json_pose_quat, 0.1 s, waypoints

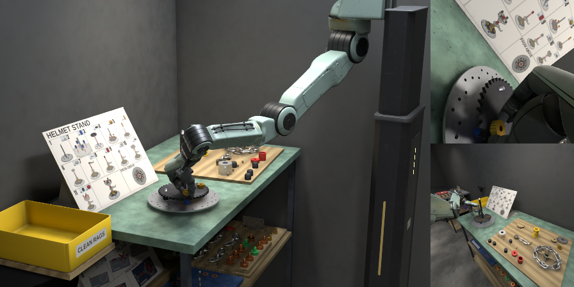R 419 548 66, -6 -42 -91, 97 -22 4, 11, tips 19 35 148, 21 75 150, 8 54 75, -13 51 67. Camera -607 2163 763, 48 -84 -27, -87 -49 0
{"arm": {"position": [0.419, 0.548, 0.066], "rotation": [0.151, 0.766, 0.605, -0.157], "gripper": 0.011, "thumb": [0.019, 0.035, 0.148], "index": [0.021, 0.075, 0.150], "middle": [0.008, 0.054, 0.075], "ring": [-0.013, 0.051, 0.067]}}

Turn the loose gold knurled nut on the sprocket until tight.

{"arm": {"rotation": [0.152, 0.764, 0.607, -0.157], "gripper": 0.010, "thumb": [0.020, 0.034, 0.148], "index": [0.021, 0.076, 0.150], "middle": [0.008, 0.053, 0.077], "ring": [-0.013, 0.051, 0.068]}}
